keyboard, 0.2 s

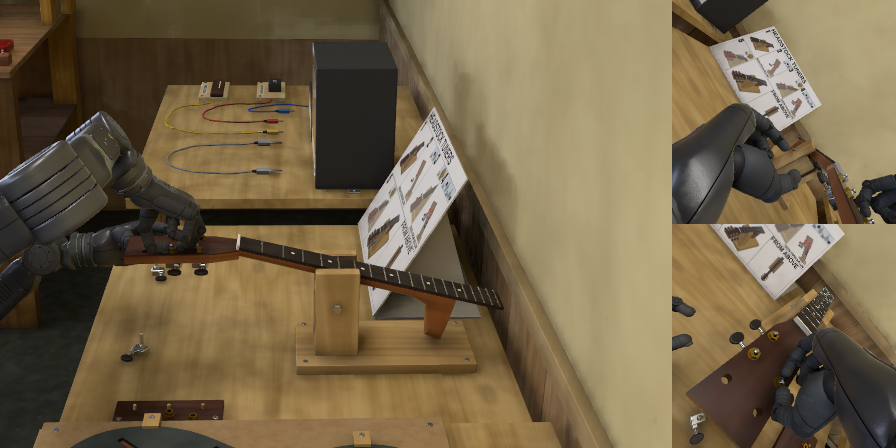R -239 672 1461, 0 100 0, 94 0 34, 5, tips 15 32 107, 18 59 109, 6 45 63, -10 43 56, -22 41 51. L -273 711 1596, 79 -14 -60, -61 0 -80, 14, tips 15 -26 124, 15 -67 125, 7 -43 74, -10 -40 66, -21 -39 60. Base. Camera 865, 1 39 92, 100 -2 0

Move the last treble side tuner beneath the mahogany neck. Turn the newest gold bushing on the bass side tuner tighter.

R> z8 thumb 0 -5 0 index -1 6 0 middle 0 -2 6 ring 0 -1 2 little 0 -1 2
